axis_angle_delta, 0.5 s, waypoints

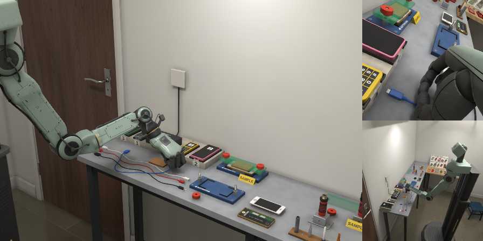R 570 -384 811, 20 -6 -98, -30 -95 0, 0, tips 22 48 128, 27 60 130, 8 54 76, -14 52 67. Base. Camera -976 -1083 1728, 85 37 -38, 40 -92 0

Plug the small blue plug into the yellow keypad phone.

position: 0.3 0.3 2.2; thumb: 0.0 0.1 -0.1; index: -0.1 -0.1 -0.1; middle: 0.0 0.1 -0.3; ring: 0.0 0.1 -0.3
base: 0.0 0.0 0.0
